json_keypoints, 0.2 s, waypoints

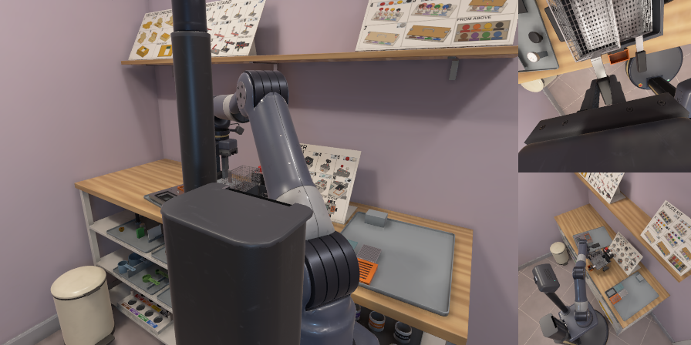R 354 490 240, 2 0 -100, 7 -100 0, 21. Base. Camera -371 -178 563, 78 55 -31, 58 -82 0
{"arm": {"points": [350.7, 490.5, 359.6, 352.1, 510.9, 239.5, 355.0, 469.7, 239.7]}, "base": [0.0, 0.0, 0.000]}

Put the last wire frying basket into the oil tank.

{"arm": {"points": [349.9, 490.7, 324.7, 352.5, 500.7, 204.7, 353.9, 480.4, 204.8]}, "base": [0.0, -0.5, 0.000]}
